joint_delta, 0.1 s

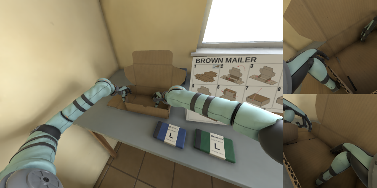R joints 104 10 -90 56 90 -32 65, 589 223 15, -17 44 -88, 88 46 7, 81, tips 12 -11 103, 18 88 105, 4 90 105. L joints 26 66 -1 105 78 -75 63, 566 386 30, 11 -27 -96, -97 -22 -5, 46, tips 11 2 101, 13 -78 101, 5 -37 63. Torso joints 142. Base. Head 29 28. Camera 207 44 459, 63 42 -65, 46 -88 -12

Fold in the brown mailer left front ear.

R484481508466538485459492t497504501i500501499m490497501 L529500480486499472518502t503500504i500497504m501500500
